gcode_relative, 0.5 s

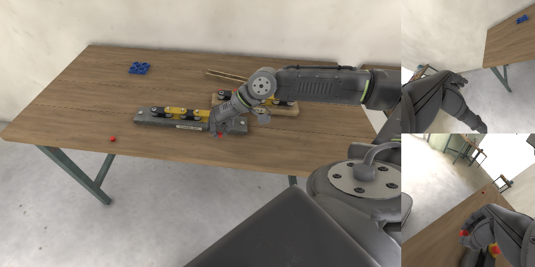R 396 -291 59, 0 0 -100, 50 87 0, 10, tips 12 25 104, 20 47 105, 5 49 105, -9 34 51, -18 34 46. L 475 401 302, 0 0 -100, -100 0 0, 81, tips 13 10 103, 18 -89 104, 3 -90 105, -11 -90 102, -24 -88 86. Base. Head -33 51. Camera 116 -41 522, 52 -34 -78, -54 -84 0

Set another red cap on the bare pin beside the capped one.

T1 G91 G1 X75.9 Y4.1 Z24.1 A0.0 B0.0 C0.0 S0.0
T1 M100 (ring) 0.5 1.0 -0.5
